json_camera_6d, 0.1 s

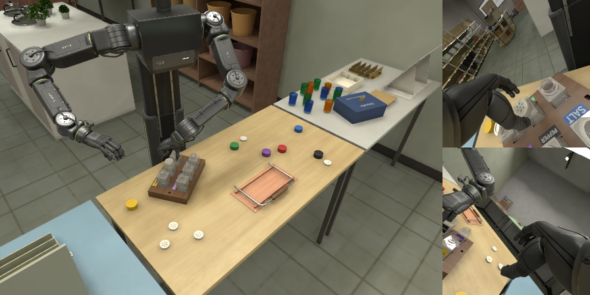R -383 32 1115, 45 80 40, 82 -20 -54, 55, tips 13 6 105, 18 73 106, 3 73 105, -10 73 102, -23 75 92. L -220 40 1323, -2 79 61, 95 20 -23, 50, tips 12 -8 104, 20 -71 105, 5 -71 106, -8 -34 55, -18 -33 48. Base. Camera 970, 2 -79 -61
{"right": {"position": [-0.383, 0.032, 1.115], "rotation": [0.350, -0.567, 0.745, 0.821, -0.197, -0.536], "gripper": 0.055, "thumb": [0.013, 0.006, 0.105], "index": [0.018, 0.073, 0.106], "middle": [0.003, 0.073, 0.105], "ring": [-0.010, 0.073, 0.102], "little": [-0.023, 0.075, 0.092]}, "left": {"position": [-0.220, 0.040, 1.323], "rotation": [0.310, -0.578, 0.755, 0.951, 0.204, -0.233], "gripper": 0.050, "thumb": [0.012, -0.008, 0.104], "index": [0.020, -0.071, 0.105], "middle": [0.005, -0.071, 0.106], "ring": [-0.008, -0.034, 0.055], "little": [-0.018, -0.033, 0.048]}, "base": [0.000, 0.000, 0.000]}

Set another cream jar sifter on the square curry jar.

{"right": {"position": [-0.383, 0.032, 1.115], "rotation": [0.350, -0.567, 0.746, 0.821, -0.197, -0.535], "gripper": 0.055, "thumb": [0.013, 0.006, 0.105], "index": [0.018, 0.073, 0.106], "middle": [0.003, 0.073, 0.105], "ring": [-0.010, 0.073, 0.102], "little": [-0.023, 0.075, 0.092]}, "left": {"position": [-0.180, 0.011, 1.341], "rotation": [0.234, -0.593, 0.770, 0.972, 0.158, -0.174], "gripper": 0.051, "thumb": [0.012, -0.007, 0.104], "index": [0.020, -0.071, 0.105], "middle": [0.005, -0.072, 0.106], "ring": [-0.008, -0.034, 0.055], "little": [-0.018, -0.033, 0.049]}, "base": [0.000, 0.000, 0.000]}
